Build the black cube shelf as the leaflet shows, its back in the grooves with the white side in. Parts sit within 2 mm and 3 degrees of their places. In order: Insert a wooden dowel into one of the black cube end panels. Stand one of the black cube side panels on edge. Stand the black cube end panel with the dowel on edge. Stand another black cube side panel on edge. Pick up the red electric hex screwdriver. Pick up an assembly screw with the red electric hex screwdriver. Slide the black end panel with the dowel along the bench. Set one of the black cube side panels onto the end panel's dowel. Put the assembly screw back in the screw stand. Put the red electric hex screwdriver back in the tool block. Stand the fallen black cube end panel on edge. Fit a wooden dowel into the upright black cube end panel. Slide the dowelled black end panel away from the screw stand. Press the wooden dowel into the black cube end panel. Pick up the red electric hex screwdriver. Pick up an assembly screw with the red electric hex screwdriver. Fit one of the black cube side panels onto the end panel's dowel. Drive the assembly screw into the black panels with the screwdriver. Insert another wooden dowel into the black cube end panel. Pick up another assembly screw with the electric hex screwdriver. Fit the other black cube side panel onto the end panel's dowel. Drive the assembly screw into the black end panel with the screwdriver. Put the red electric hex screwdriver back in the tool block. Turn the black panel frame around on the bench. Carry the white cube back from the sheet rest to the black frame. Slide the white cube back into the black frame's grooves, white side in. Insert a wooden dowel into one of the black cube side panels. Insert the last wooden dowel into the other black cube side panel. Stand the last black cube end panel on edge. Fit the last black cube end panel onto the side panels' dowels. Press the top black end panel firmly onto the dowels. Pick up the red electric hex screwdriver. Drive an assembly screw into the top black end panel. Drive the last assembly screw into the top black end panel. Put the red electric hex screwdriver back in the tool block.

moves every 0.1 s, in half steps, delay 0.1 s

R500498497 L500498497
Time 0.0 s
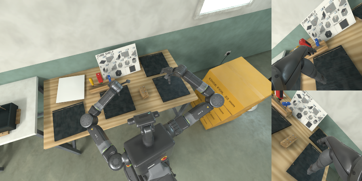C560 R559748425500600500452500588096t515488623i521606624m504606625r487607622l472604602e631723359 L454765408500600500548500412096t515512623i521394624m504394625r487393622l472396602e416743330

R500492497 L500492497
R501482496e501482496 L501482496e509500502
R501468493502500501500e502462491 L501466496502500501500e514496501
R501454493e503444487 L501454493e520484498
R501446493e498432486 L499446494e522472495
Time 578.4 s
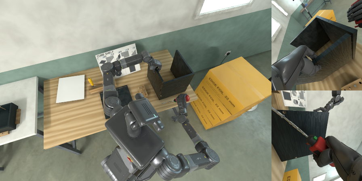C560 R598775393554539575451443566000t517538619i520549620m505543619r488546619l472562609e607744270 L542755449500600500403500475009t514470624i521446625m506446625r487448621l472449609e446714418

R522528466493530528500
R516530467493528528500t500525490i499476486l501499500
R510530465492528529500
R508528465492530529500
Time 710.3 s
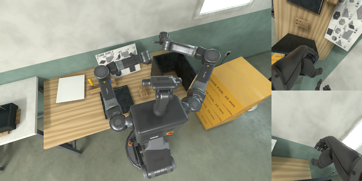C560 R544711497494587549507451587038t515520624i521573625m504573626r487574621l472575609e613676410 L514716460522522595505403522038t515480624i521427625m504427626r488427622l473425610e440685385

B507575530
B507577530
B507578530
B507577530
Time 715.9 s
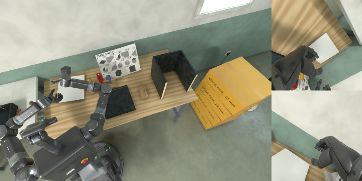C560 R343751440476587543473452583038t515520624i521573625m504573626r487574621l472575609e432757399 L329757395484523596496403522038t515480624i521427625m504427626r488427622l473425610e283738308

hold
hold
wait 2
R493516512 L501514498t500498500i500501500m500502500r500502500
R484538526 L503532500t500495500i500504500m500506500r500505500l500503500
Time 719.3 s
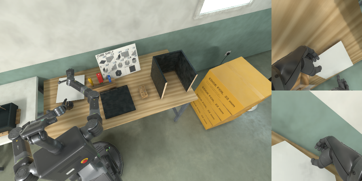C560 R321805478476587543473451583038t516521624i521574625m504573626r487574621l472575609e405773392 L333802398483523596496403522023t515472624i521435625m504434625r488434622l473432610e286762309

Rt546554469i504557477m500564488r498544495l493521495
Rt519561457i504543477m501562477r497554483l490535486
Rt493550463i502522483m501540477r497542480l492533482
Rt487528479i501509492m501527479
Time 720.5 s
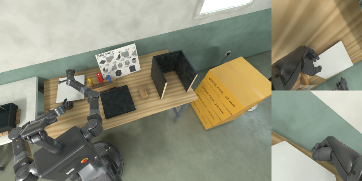C560 R321806479476587543473451583000t535562586i516557627m506545587r489543586l472545586e405773392 L333802398483523596496403523023t515472624i521435625m504434625r488434622l473432610e286762309

Ri501496499m500500495r500500494l501500494
Rt498498499i501497499
hold
Rt498499499
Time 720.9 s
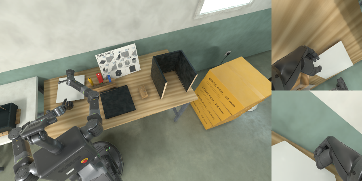C560 R321805478476587543473451583000t523545581i517549625m506543575r490540567l477539561e405773392 L333802398483523596496403522023t515472624i521435625m504434625r488434622l473432610e286762309

hold
Ri500499500
R501504496
R504518495
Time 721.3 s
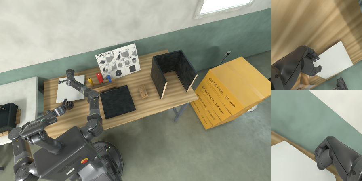C560 R321805478476587543473451583000t521544580i518548625m506543575r490540566l477539560e405773392 L333802398483523596496403522023t515472624i521435625m504434625r488434622l473432610e286762309

R504530495
R502530494
R499524494i500501500
R500516497
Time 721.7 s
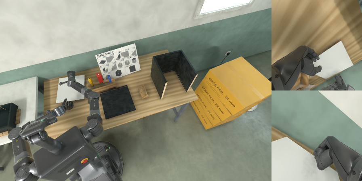C560 R321810478476587543473451583000t521544580i518547624m506543575r490540566l477539560e405776391 L333802398483523596496403522023t515472624i521435625m504434625r488434622l473432610e286762309

R500510497
R500502497i499502501
Ri499502501
hold
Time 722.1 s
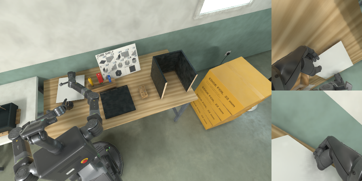C560 R321813478476587543473451583000t521544580i518546624m506543575r490540566l477539560e404777390 L333802398483523596496403522023t515472624i521435625m504434625r488434622l473432610e286762309

hold
hold
hold
R501496498
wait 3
R500500497
R500504497
R501508496
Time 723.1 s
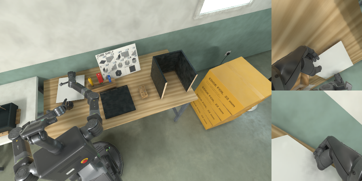C560 R321813478476587543473451583000t521544580i517547624m506543575r490540566l477539560e404777390 L333802398483523596496403522023t515472624i521435625m504434625r488434622l473432610e286762309

R501508496
R501508496
R500510497
R500514497498500499500
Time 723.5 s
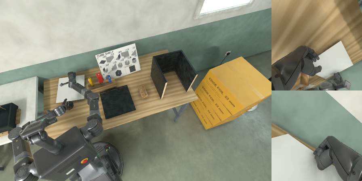C560 R321815478475586544473451583000t521544580i517548625m506543575r490540566l477539560e404777390 L333802398483523596496403522023t515472624i521435625m504434625r488434622l473432610e286762309

R500518497
hold
hold
hold
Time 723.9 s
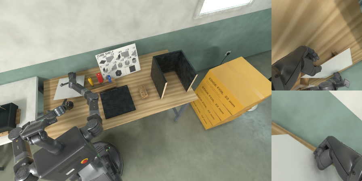C560 R321816478476587543473451583000t521544580i517548625m506543575r490540566l477539560e403778389 L333802398483523596496403522023t515472624i521435625m504434625r488434622l473432610e286763309

hold
hold
hold
hold
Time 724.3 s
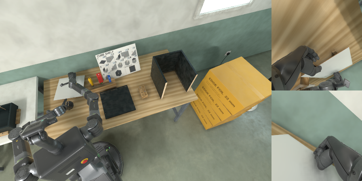C560 R321816478476587543473451583000t521544580i517548625m506543575r490540566l477539560e403778389 L333802398483523596496403522023t515472624i521435625m504434625r488434622l473432610e286762309

hold
Ri500499500
hold
hold
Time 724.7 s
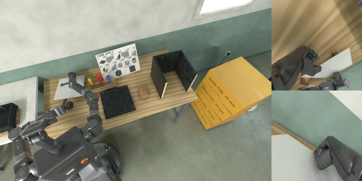C560 R321816478476587543473451583000t521544580i517549625m506543575r490540566l477539560e403778389 L333802398483523596496403522023t515472624i521435625m504434625r488434622l473432610e286762309

hold
L497500503496500499500
Ri500498499 L497502510491500498500
L496504527487500497500
Ri501497499 L495506542485500496500
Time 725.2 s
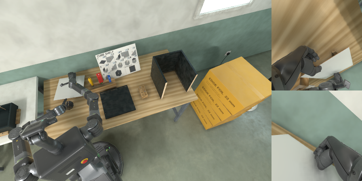C560 R321816478476587543473451583000t521544580i517549625m506543575r490540566l477539560e403778389 L333802399483525595496403525023t515472624i521435625m504434625r488434622l473432610e287762310

L492508555490500497500
Ri501495499 L489510561
Ri500496499 L488510560
Ri500498499 L487510554
